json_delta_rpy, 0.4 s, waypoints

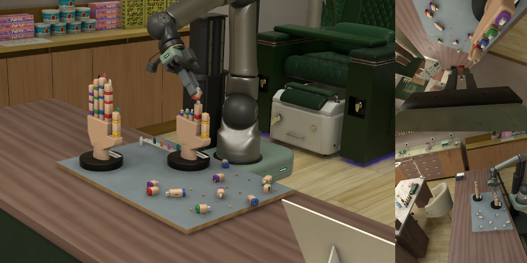R 204 -365 241, 73 -8 -68, -21 92 -33, 18. Base. Camera 1429 -1541 670, -68 66 -30, 69 72 3

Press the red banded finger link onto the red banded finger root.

{"arm": {"position": {"x": -13.0, "y": 18.3, "z": 11.3}, "rotation": {"roll": 12.6, "pitch": -0.5, "yaw": -12.5}, "grip": 0.00}, "base": {"forward": -0.6, "left": 0.0, "turn_left": 0.0}}
